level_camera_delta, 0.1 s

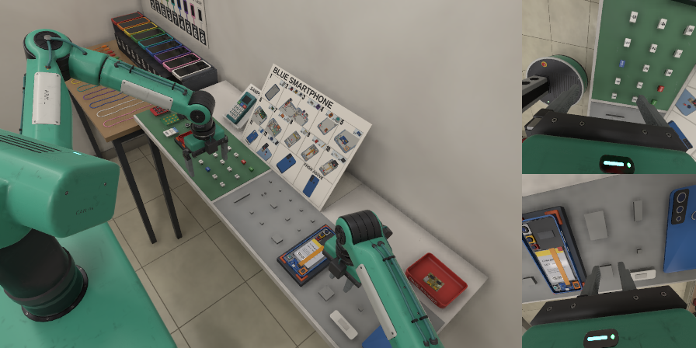R 199 785 410, 0 100 0, 62 0 -79, 34. L -158 753 781, 0 100 0, 78 0 62, 110. Base. Camera 839, 1 71 70, 100 -1 0

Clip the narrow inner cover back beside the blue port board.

R500503454500500500500 L500500500500500500500 B500500500
